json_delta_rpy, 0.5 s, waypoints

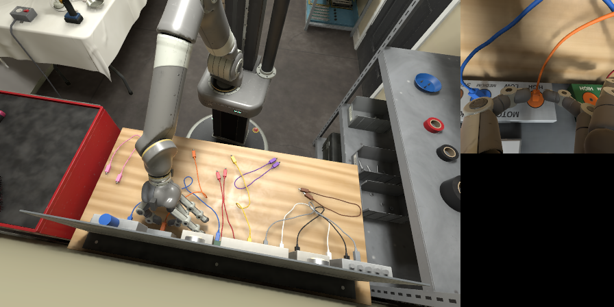R 686 1 908, 51 12 -85, -17 98 3, 19, tips 0 -23 156, 30 124 158, 0 19 159, -30 125 156. Base. Camera 760 216 1666, -45 -11 -89, -30 95 3

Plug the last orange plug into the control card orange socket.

{"arm": {"position": {"x": -20.8, "y": -3.5, "z": 17.0}, "rotation": {"roll": 0.0, "pitch": 0.0, "yaw": -1.6}, "grip": 0.14, "thumb": {"thumb_x": 0.0, "thumb_y": 0.0, "thumb_z": 2.0}, "index": {"index_x": 0.0, "index_y": 1.1, "index_z": -0.1}, "middle": {"middle_x": 0.0, "middle_y": 1.3, "middle_z": 1.1}, "ring": {"ring_x": 0.0, "ring_y": -1.0, "ring_z": 1.0}}, "base": {"forward": 0.2, "left": 0.0, "turn_left": 0.0}}
